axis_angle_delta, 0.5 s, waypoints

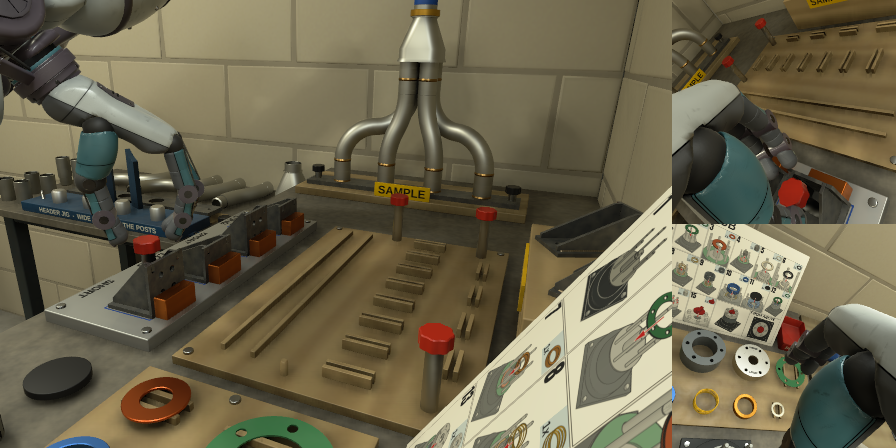R 773 -59 322, 0 0 -100, 100 -1 0, 119, tips 21 -14 152, 30 130 154, 6 130 155. L 644 254 106, 0 1 -100, -30 -96 -1, 38, tips 21 -29 153, 34 -87 154, 9 -87 155. Base. Camera 1165 31 295, -66 68 -33, 71 70 2

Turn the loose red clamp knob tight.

right position: 0.1 -0.1 -0.1
left position: 0.1 -0.1 -0.2; rotation: 0.52 0.57 -0.63 0.2; gripper: 3.8; thumb: 0.0 0.0 0.0
base: 0.0 0.0 0.0
